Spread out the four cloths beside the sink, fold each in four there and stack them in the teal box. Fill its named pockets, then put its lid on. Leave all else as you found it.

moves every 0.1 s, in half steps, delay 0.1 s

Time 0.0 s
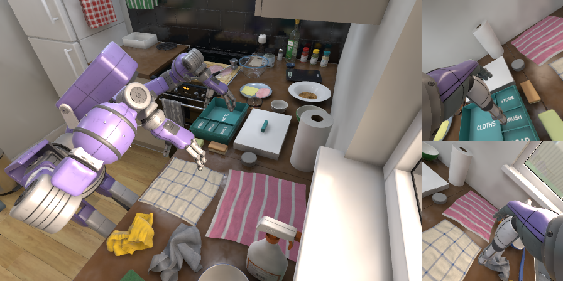C541 R476624375500600500596500471096t515488623i521606624m504606625r487607622e415598320 L503643469500600500404500529096t515512623i521394624m504394625r487393622e445638527

hold
E490492
E469473
E446454
E437447
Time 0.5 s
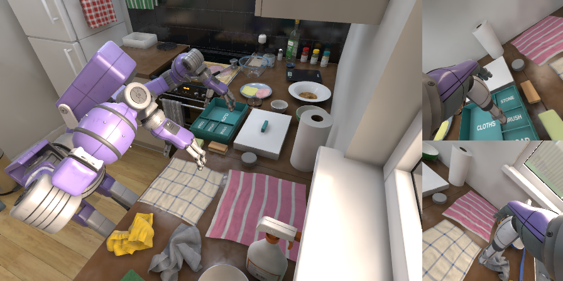C541 R476624375500600500596500471096t515488623i521606624m504606625r487607622e415598320 L503643469500600500404500529096t515512623i521394624m504394625r487393622e445638527

E451458
hold
hold
hold
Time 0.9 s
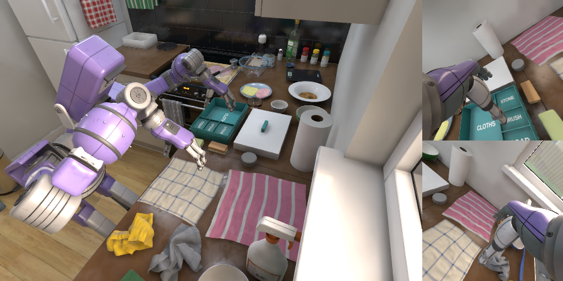C541 R476624375500600500596500471096t515488623i521606624m504606625r487607622e415598320 L503643469500600500404500529096t515512623i521394624m504394625r487393622e445638527

hold
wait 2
R507502496t500501501i500499501m500498500r500498500 L505500488t500499500i500501500m500502500r500502500
R516504491t500507501i500493501m500493500r500493500 L512500471t500493501i500507501m500507500r500507500
R526510484t500511501i500488501m500488500r500488500 L522502454t500489501i500512501m500512500r500512500
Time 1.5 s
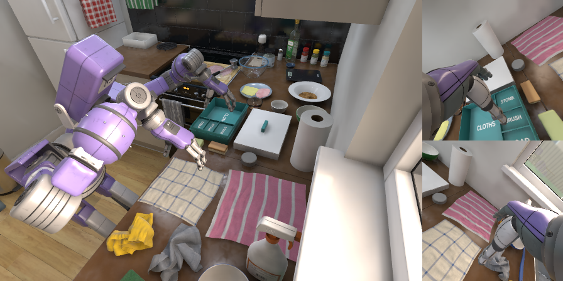C541 R476624375500600500596500471096t515488623i521605624m504606625r487606622e415599320 L504643468500600500404500529096t515512623i521395624m504394625r488394622e446638526

R534514480t500514501i500486501m500488500r500488500 L526502440t500485501i500514501m500512500r500512500
R541516477t500513500i500488500m500488500r500488500 L531504430t500487500i500512500m500512500r500512500
R545520476t500512500i500489500m500488500r500488500 L535506423t500488500i500511500m500512500r500512500
R546524474t500511500i500490500m500488500r500488500 L535510423t500494500i500510500m500512500r500512500
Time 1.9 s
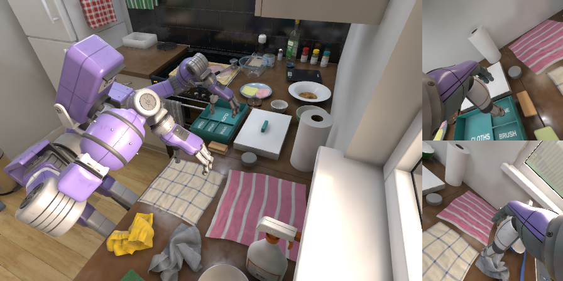C541 R485627371500600500596500471069t515505624i521588626m504590625r488590622e418602320 L510644454500600500404500529069t515495624i521412626m504410625r488410622e460641512

R544528474t500506500i500496500m500495500r500495500 L536512425t500494500i500505500m500505500r500505500
R544530474t500504500i500496500m500496500r500496500 L535512427t500495500i500504500m500504500r500504500
R544534474t500508499i500496499 L535514429m500502500
R544536474t500501500i500498500 L534516433t500494500i500505500m500503500
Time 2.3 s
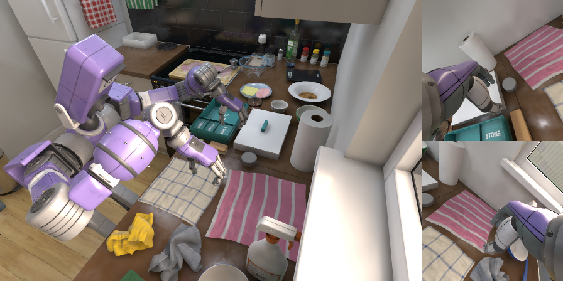C541 R493633366500600500596500471054t515513624i521581626m504582625r488582622e420606320 L517646440500600500404500529054t515488624i521419626m504418625r488418622e466641501

R543538475t500505500i500496500m500497500 L535518435t500499500i500501500m500501500
R541538477t500497500i500501500m500499500 L534518440i500499500
R543540477t500498500 L535520442i500498500
R543542477 L535522444
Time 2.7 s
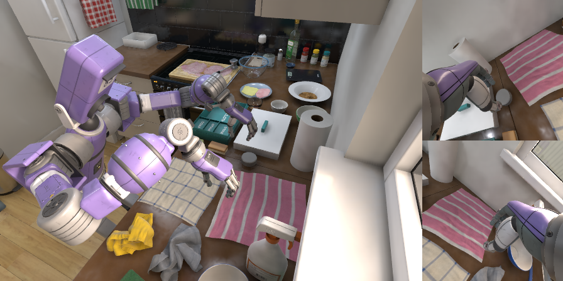C541 R503641360500600500596500471046t515517624i521577625m504579625r488580622e423611320 L524650426499600500404499529049t515485624i521422626m504421625r488420622e472642489

R541542475 L535524448e512496455
R539542476 L533524450
R541544477 L534524452
R541546477 L534528454
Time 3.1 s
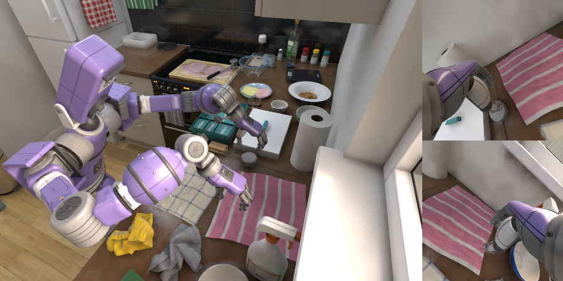C541 R512650355500600500596500471050t515515624i521579625m504579625r488580622e426616321 L532654414499600500404499529050t515486624i521421626m504420625r488420622e474641478

R539550476 L535534458
R537554478 L533542463
R537558478 L531550464
R535560479 L530556468
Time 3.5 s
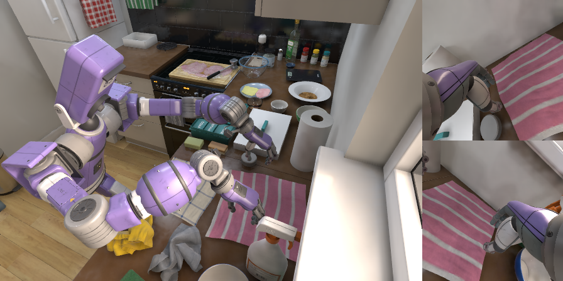C541 R520661350500600500596500471050t515515624i521579625m504579625r488580622e430622324 L539662405499600500404499529050t515486624i521421626m504420625r488420622e475642468

R532560482 L527556471
R527552486 L523548479
R521542487 L518540484
R514530490 L514530490
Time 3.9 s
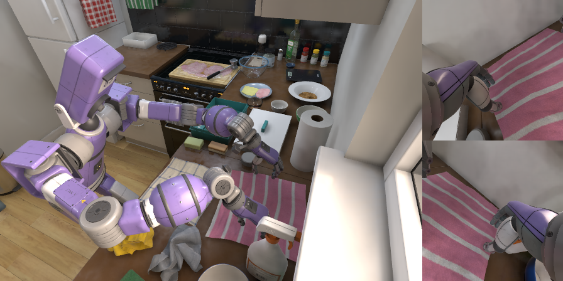C541 R527673346500600500596500471050t515515624i521579625m504579625r488580622e433629327 L545674398499600500404499529050t515486624i521421626m504420625r488420622e475646460

R511520495 L508520493
R506510498 L503510495
hold
hold
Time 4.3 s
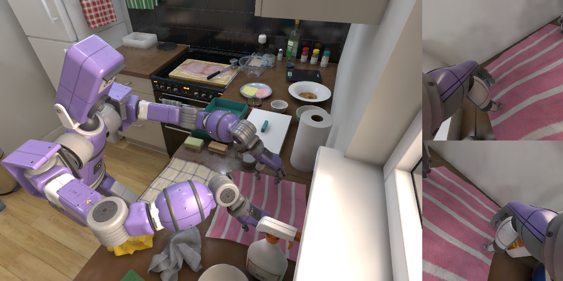C541 R530678345500600500596500471050t515515624i521579625m504579625r488580622e434631329 L547678397500600500404500529050t515486624i521421626m504420625r488420622e474647458

hold
R500502500 L501504502
R500506500 L500508500
R500512500 L500512500
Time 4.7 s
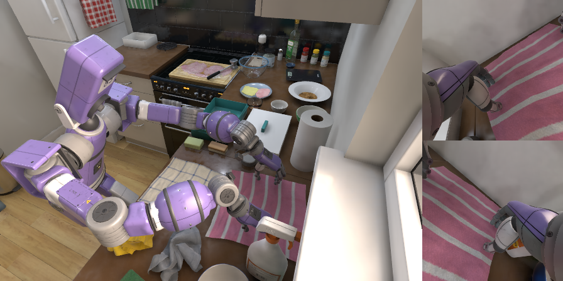C541 R530678344500600500596500471050t515515624i521579625m504579625r488580622e434631328 L547679397500600500404500529050t515486624i521421626m504420625r488420622e474648458

R500516500499500498500 L500514500499500498500
R500518500 L498516501
R500518500499500498500 L498516501499500498500
R500516500 L498516501
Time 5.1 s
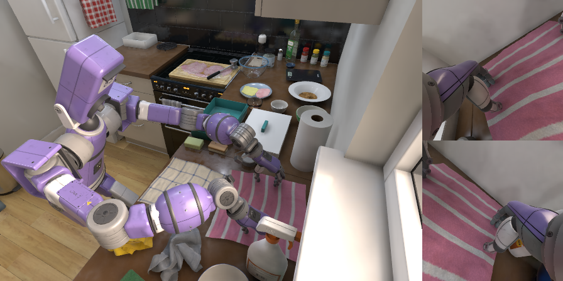C541 R530682345501600500596499471050t515515624i521579625m504579625r488580622e434633328 L547682397501600500404501529050t515486624i521421626m504420625r488420622e474650459

R500514500 L498514501
R500510500 L500510500499500498500
R500508500499500498500 L500508500
hold
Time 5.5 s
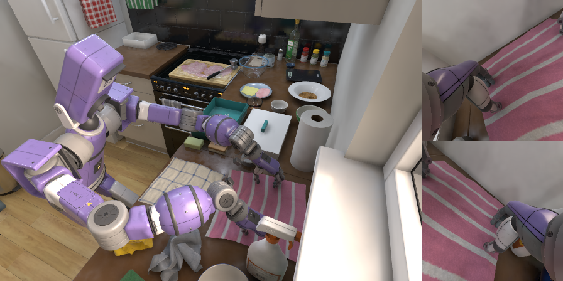C541 R530684344502600499596498471049t515515624i521579625m504579625r488580622e434634328 L547684397502600499404502529050t515486624i521421626m504420625r488420622e474651459

hold
R500506500t500502500i500497500m500497500r500497500 Lt500497500i500503500m500503500r500503500
R500504500t500505500i500495500m500495500r500495500 L501506502t500495500i500505500m500505500r500505500
Rm500495500r500495500 L501504502i500505500m500505500r500505500
Ri500495500m500495500r500495500 Li500506500m500505500r500505500
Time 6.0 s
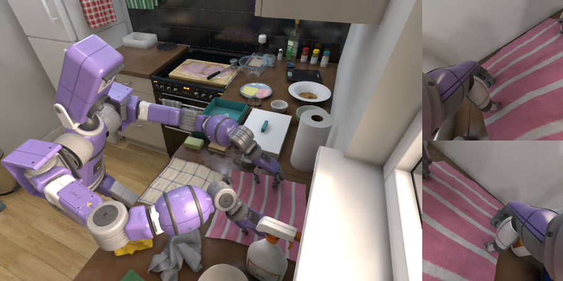C541 R530684345502600499596498471046t515516624i521577625m504577625r488578622e434634327 L547684397502600499404502529046t515484624i521423626m504423625r488422622e474651459

Rt500504500i500496500m500495500r500495500 Lt500496500i500506500m500505500r500505500
Ri500496500m500495500r500495500 Lt500496500i500506500m500505500r500505500
Rt500504500i500496500m500495500r500495500 Li500506500m500505500r500505500
Rt500504500i500496500m500495500r500495500 Lt500496500i500506500m500505500r500505500
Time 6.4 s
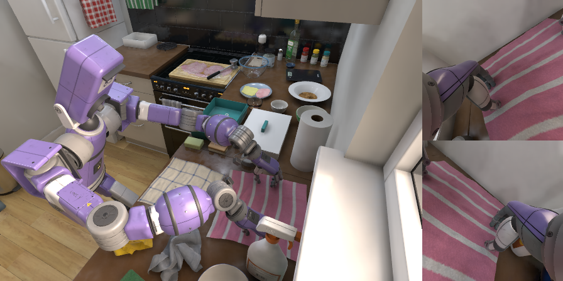C541 R530684345502600499596498471036t515520624i521571625m504570625r488571622e434634327 L547684397502600499404502529036t515481624i521430626m504429625r488429622e474651460

Rt500504500i500496500m500495500r500495500 Lt500496500i500506500m500505500r500505500
Rt500504500i500496500m500495500r500495500 Lt500495500i500506500m500505500r500505500
Rt500504500i500496500m500495500r500495500 Lt500495500i500506500m500505500r500505500
Rt500504500i500496500m500495500r500495500 Lt500495500i500506500m500505500r500505500
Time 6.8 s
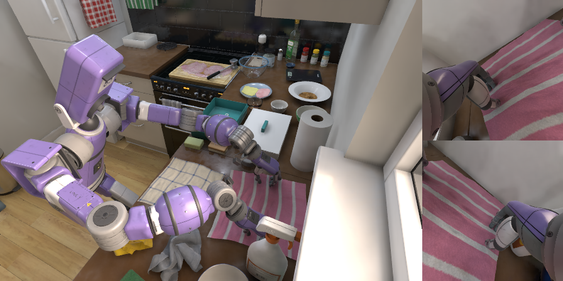C541 R530684345502600499596498471027t515523624i521566625m504564625r488565622e434634327 L547684397502600499404502529026t515478624i521437626m504435625r488435622e474651460

Rt500504500i500496500m500495500r500495500 Lt500494500i500507500m500505500r500505500
Rt500505500i500496500m500495500r500495500 Lt500494500i500507500m500505500r500505500
Rt500505500i500496500m500495500r500494500 Lt500494500i500507499m500505500r500505500
Rt500505500i500495500m500494500r500494500 Lt500494500i500508499m500505500r500505500
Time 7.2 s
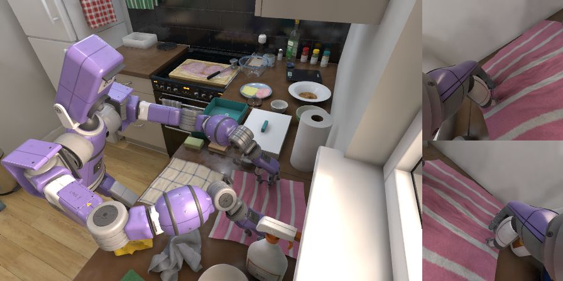C541 R530684345502600499596498471018t515527624i521561625m504558626r488559622e434634327 L547684397502600499404502529014t515472625i521445626m504442626r488441622e474651460

Rt500505500i500495500m500494500r500494500 Lt500494500i500506499m500505500r500505500
Rt500505500i500495500m500494500r500494500 Lt500493500i500504499m500506500r500505500
Rt500505500i500495500m500494500r500494500 Lt500492499m500506500r500505500
Rt500505500i500495500 Lt501495499i500502500m500506500r500506500
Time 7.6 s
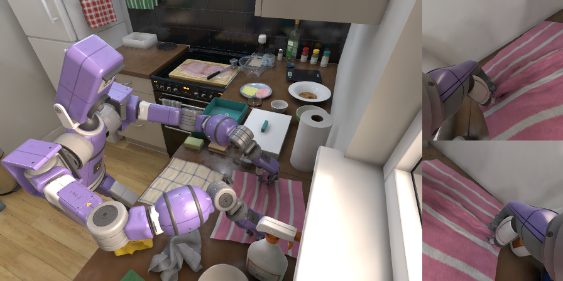C541 R530684345502600499596498471006t515532624i521556625m504551626r488551622e434634327 L547683397502600499404502529005t514469625i521450626m504448626r488447622e474651460

Rt500506500i500495500 Lt502481494i499508496m500505497
Rt500507500i500494499m500498499 Lt504467486i498517492m501508495
Rt500508499 Lt506458478i497523488m501510493
Rt500508500
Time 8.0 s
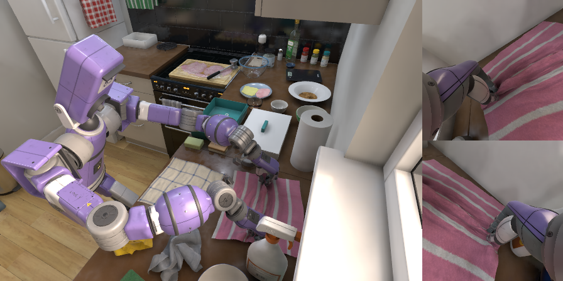C541 R530684345502600499596497471000t515536625i521550626m504547626r488547622e434634327 L547684397502600499404502529000t515464625i521451625m504452625r488453622e474651460

Rt501513496i499493497m500497498 Li497524487
Rt503527488i498485493m501492496
Rt505539478i497477488m501488493
Rt506540477i497476487m501488493
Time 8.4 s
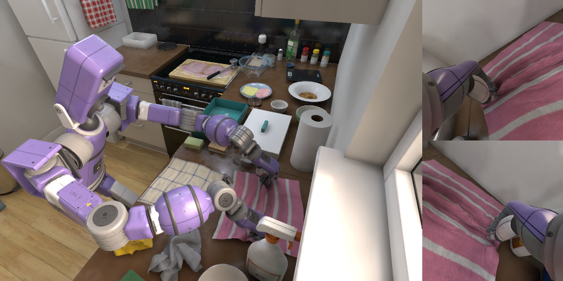C541 R530684345502600499596497471000t515539625i521550625m504547625r488547622e434634327 L547684397502600499404502529000t515464625i521452625m504453624r488453622e474652460

hold
hold
R499498498 L502498501
R499488498 L502490501
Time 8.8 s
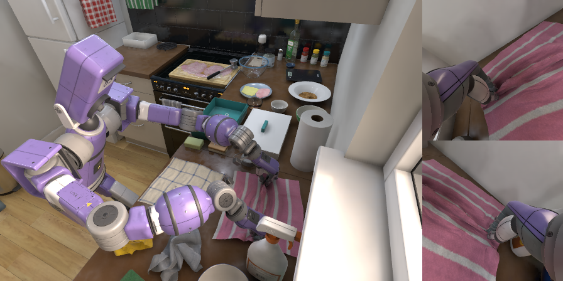C541 R530684345502600499596497471000t515540625i521549625m505547625r488547622e434634327 L547684397502600499404502529000t515464625i521452625m504453624r488453622e474652460

R501478498 L500478500e503482503
R500468500 L498468501
R500460500 L499460502
R500456500 L499456502
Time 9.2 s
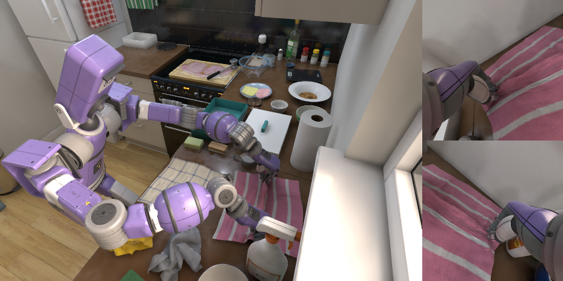C541 R530678345502600499596498471000t515541624i521549625m505547625r488547622e434632327 L547679397502600499404502529000t515464625i521452625m504453624r488453622e474649460

R500454500 L500454500
R498454501 L500454500
R498454499 L498456501
R499454498 L498454501
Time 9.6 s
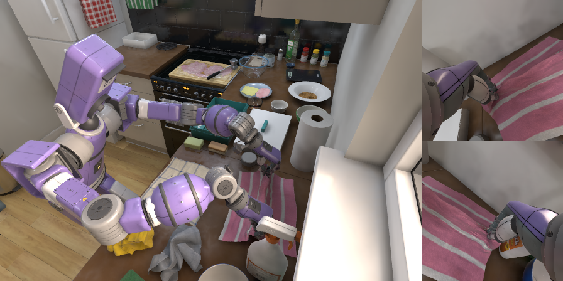C541 R530669345502600499596498471000t515541624i521549625m505547625r488547622e434628328 L547669397502600499404502529000t515464625i521452625m504453624r488453622e475644459

R500454500 L498454501499500498500
R498454501499500498500 L499454502
R498454501 L501454502499500498500
R498456499499500498500 L500456500
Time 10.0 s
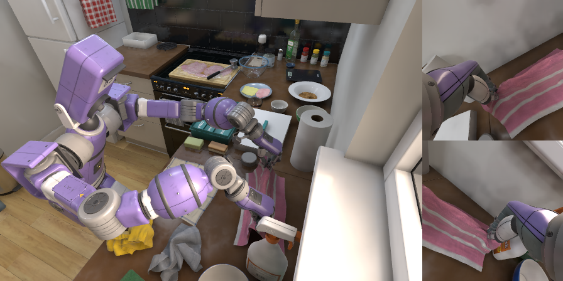C541 R529657345503600499596497471000t515541624i521549625m505547625r488547622e433622329 L546657397503600499404504529000t515464625i521452625m504453624r488453622e475637458

R499458498 L498458501
R499460498499500498500 L498460501499500498500
R498468499 L501466502
R498472501 L501472502499500498500
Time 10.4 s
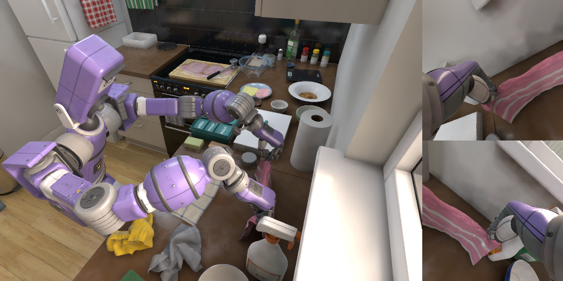C541 R529650345504600499596495471000t515541624i521549625m505547625r488547622e433619330 L546650397504600499404504529000t515464625i521452625m504453624r488453622e475634457

R498482501 L500482500
R500488500 L500488500
R499494498499500498500 L500492500
hold
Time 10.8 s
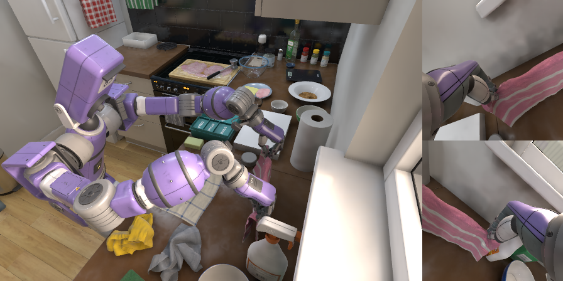C541 R529646345505600499596495471000t515541624i521549625m505547625r488547622e433616331 L546646397505600498404505529000t515464625i521452625m504453624r488453622e475631456

hold
hold
R500500500 L501502502
hold
